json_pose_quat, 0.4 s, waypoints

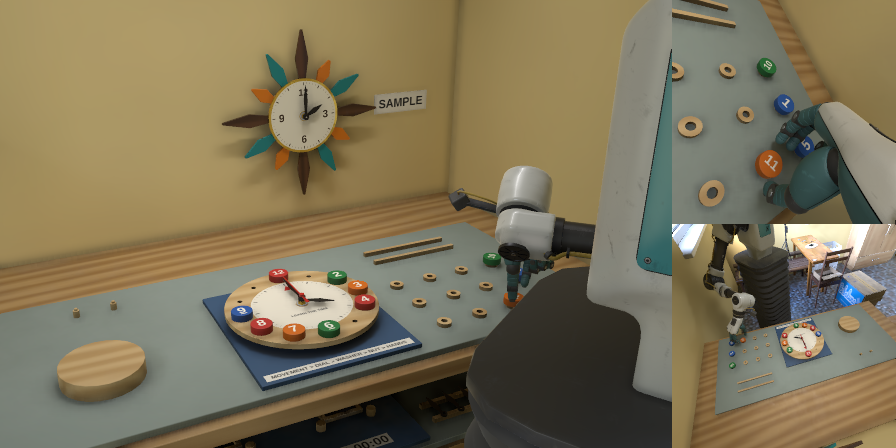R 303 -487 52, 0 0 -100, 16 -99 0, 45, tips 15 17 124, 24 76 125, 6 77 125, -10 40 66, -22 39 59. Base. Camera -48 577 590, 52 -77 -37, -83 -56 0
{"arm": {"position": [0.303, -0.487, 0.052], "rotation": [0.000, -0.997, -0.082, -0.001], "gripper": 0.045, "thumb": [0.015, 0.017, 0.124], "index": [0.024, 0.076, 0.125], "middle": [0.006, 0.077, 0.125], "ring": [-0.010, 0.040, 0.066], "little": [-0.022, 0.039, 0.059]}, "base": [0.000, 0.000, 0.000]}

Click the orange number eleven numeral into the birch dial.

{"arm": {"position": [0.305, -0.487, 0.052], "rotation": [-0.001, -0.997, -0.083, -0.001], "thumb": [0.015, 0.016, 0.124], "index": [0.024, 0.077, 0.125], "little": [-0.021, 0.039, 0.059]}}
